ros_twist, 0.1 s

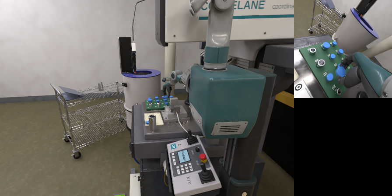R 95 -773 112, 0 1 -100, 44 -90 -1, 30, tips 15 24 124, 24 69 126, 6 69 125, -10 43 56, -22 42 51. Base. Camera 293 559 610, -2 -93 -36, -100 3 -3

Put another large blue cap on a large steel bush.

twist: {linear: {x: -0.124, y: -0.098, z: -0.002}, angular: {x: -0.02, y: 0.01, z: 0.23}}
gripper: {position: 0.015}
thumb: {thumb_x: 0.000, thumb_y: 0.000, thumb_z: 0.000}
index: {index_x: 0.000, index_y: 0.000, index_z: 0.000}
middle: {middle_x: 0.000, middle_y: 0.000, middle_z: 0.000}
ring: {ring_x: 0.000, ring_y: 0.000, ring_z: 0.000}
little: {little_x: 0.000, little_y: 0.000, little_z: 0.000}
cmd_vel: {linear: {x: 0.000, y: 0.000}, angular: {z: 0.00}}
